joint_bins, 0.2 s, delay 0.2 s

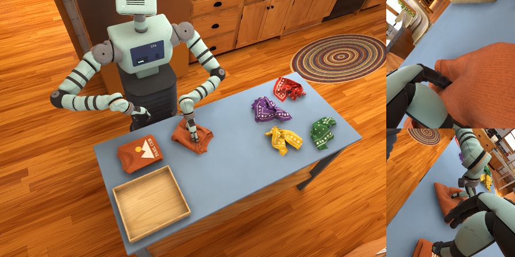R joints 46 69 -38 126 113 -75 2, 376 -160 1002, -1 0 -100, 21 98 0, 33, tips 12 16 104, 18 62 105, 3 63 105. L joints 51 34 -60 102 50 -97 101, 496 74 859, 1 1 -100, -100 0 -1, 78, tips 15 6 103, 17 -79 106, 3 -90 105. Torso joints 283. Base. Camera 1210 -296 2098, -50 27 -82, 43 90 3

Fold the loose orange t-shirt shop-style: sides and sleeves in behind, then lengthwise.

128 128 128 128 128 128 128 106 128 128 128 128 128 128 128 128 128 126 118 133 123 131 104 152 239 128 128 128 128 127 128 128 128 128 128 128 128 128
